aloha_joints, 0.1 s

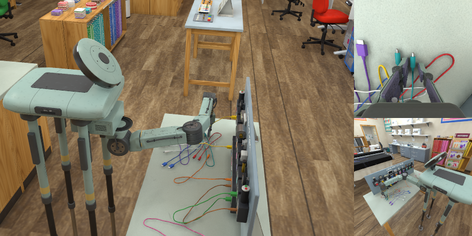R joints -4 99 -90 82 99 -91 -20, 636 420 20, 0 1 -100, 96 29 0, 24. Torso joints 582. Base. Camera 672 -1475 1259, -10 85 -52, 99 13 3
[-0.073, 1.722, -1.574, 1.434, 1.721, -1.581, -0.354, 0.20, 0.582, 0.000, 0.000, 0.000]

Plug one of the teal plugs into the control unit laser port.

[-0.077, 1.715, -1.578, 1.427, 1.719, -1.582, -0.356, 0.20, 0.582, 0.000, 0.000, 0.000]
